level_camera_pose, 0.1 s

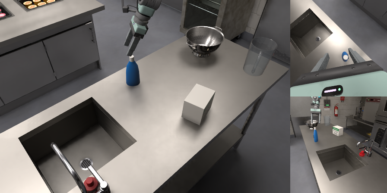R -85 644 957, -41 91 -8, -21 0 98, 76. Base. Camera 1822, 0 72 70, 100 0 0
R479661489459591492479500598076 B500500500

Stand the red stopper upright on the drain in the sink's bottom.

B525521500
